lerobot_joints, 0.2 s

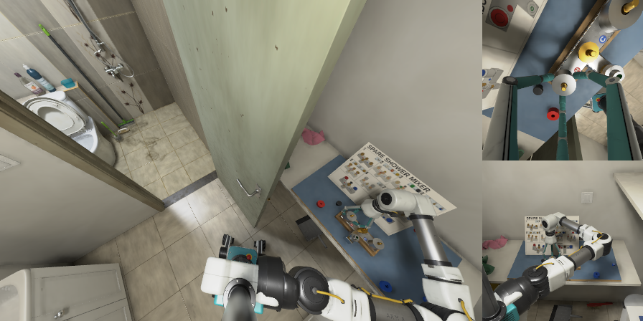R joints 92 100 -85 101 -90 93 43, 360 -549 936, 0 0 -100, -75 67 0, 47, tips 0 -27 198, 27 15 199, -28 16 199. Torso joints 318. Base. Camera 93 -2 1828, 50 8 -86, 15 -99 -1
{"j1.pos": 92.5, "j2.pos": 99.8, "j3.pos": -85.5, "j4.pos": 101.5, "j5.pos": -89.6, "j6.pos": 93.2, "j7.pos": 43.4, "grip.pos": 27, "thumb_x.pos": 0.0, "thumb_y.pos": -26.8, "thumb_z.pos": 198.1, "index_x.pos": 27.1, "index_y.pos": 15.0, "index_z.pos": 199.1, "middle_x.pos": -28.1, "middle_y.pos": 15.9, "middle_z.pos": 199.1, "t1.pos": 318.2, "forward.pos": 0.0, "left.pos": 0.0, "turn_left.pos": 0.0}

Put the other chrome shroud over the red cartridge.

{"j1.pos": 92.3, "j2.pos": 99.8, "j3.pos": -85.7, "j4.pos": 101.6, "j5.pos": -89.7, "j6.pos": 92.9, "j7.pos": 43.5, "grip.pos": 28, "thumb_x.pos": 0.0, "thumb_y.pos": -28.0, "thumb_z.pos": 198.4, "index_x.pos": 27.9, "index_y.pos": 15.9, "index_z.pos": 199.1, "middle_x.pos": -28.2, "middle_y.pos": 16.3, "middle_z.pos": 199.0, "t1.pos": 318.1, "forward.pos": -0.2, "left.pos": -0.1, "turn_left.pos": 0.0}
